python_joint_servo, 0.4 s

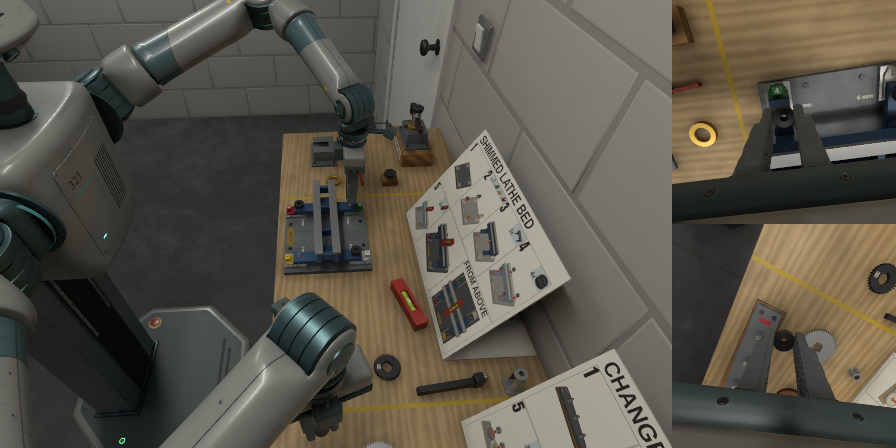R joints 89 66 -76 110 -87 102 -64, 534 -417 143, 0 -1 -100, 95 31 0, 25. L joints 114 26 -126 96 -69 64 57, 633 159 76, 0 0 -100, -1 -100 0, 25. Torso joints 631. Base. Camera 546 -615 769, 4 70 -72, 100 -6 0
right.servo_j([1.551, 1.160, -1.329, 1.922, -1.510, 1.787, -1.119])
right.gripper.move(0.025)
left.servo_j([1.990, 0.462, -2.200, 1.676, -1.207, 1.124, 1.003])
left.gripper.move(0.025)
torso.move(0.631)
base.move(0.000, 0.000, 0.000)

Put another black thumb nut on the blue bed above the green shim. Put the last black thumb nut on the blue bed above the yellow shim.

right.servo_j([1.552, 0.944, -1.325, 2.065, -1.468, 1.777, -0.915])
right.gripper.move(0.000)
left.servo_j([1.982, 0.471, -2.207, 1.686, -1.227, 1.120, 1.015])
left.gripper.move(0.015)
